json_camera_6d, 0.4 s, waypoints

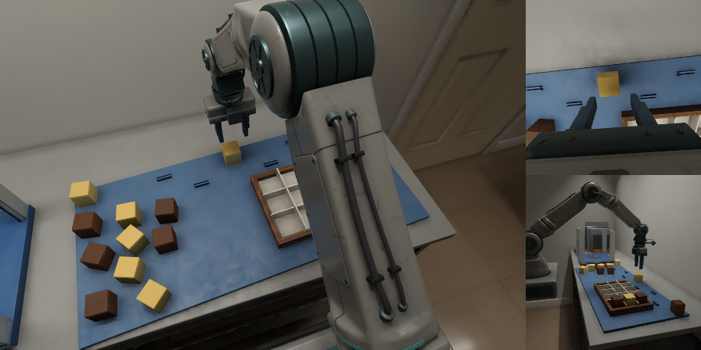R -76 -106 775, 0 57 82, 94 -27 20, 54. Base. Camera 696, 1 -57 -82
{"arm": {"position": [-0.076, -0.106, 0.775], "rotation": [-0.338, -0.772, 0.539, 0.941, -0.274, 0.197], "gripper": 0.054}, "base": [0.000, 0.000, 0.000]}

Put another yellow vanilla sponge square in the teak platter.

{"arm": {"position": [-0.087, -0.090, 0.803], "rotation": [-0.338, -0.775, 0.534, 0.941, -0.273, 0.199], "gripper": 0.054}, "base": [0.000, 0.000, 0.000]}
